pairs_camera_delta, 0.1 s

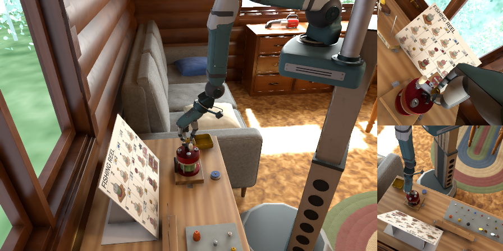R -7 54 1143, -1 81 59, -96 15 -22, 6, tips 17 31 124, 16 59 125, 6 45 63. Base. Camera 839, -1 -84 -54

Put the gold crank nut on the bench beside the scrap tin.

position x=+0 y=+0 z=-2 rotation rx=+5.1 ry=-7.3 rz=-2.7 grip=-6 thumb thumb_x=+1 thumb_y=+18 thumb_z=-6 index index_x=+3 index_y=-16 index_z=-6 middle middle_x=+0 middle_y=+0 middle_z=+0 | base forward=+0 left=+0 turn_left=+0.0
